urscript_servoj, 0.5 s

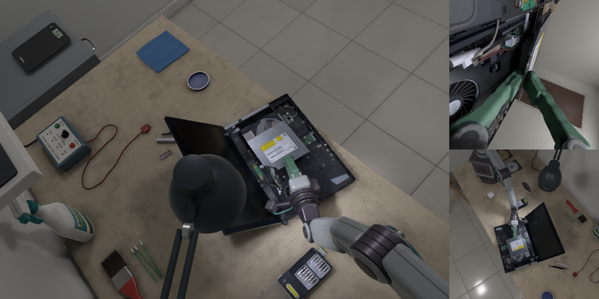R joints 48 88 74 32 -55 -100, 347 -533 782, 23 -92 -33, 7 -32 94, 0. Camera 372 -196 1590, 17 -42 -89, -98 -3 -17
servoj([0.8438, 1.5348, 1.2943, 0.5597, -0.9640, -1.7385])
rq_move(255)

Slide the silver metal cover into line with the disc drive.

servoj([0.8502, 1.4440, 1.3638, 0.5655, -0.9204, -1.7505])
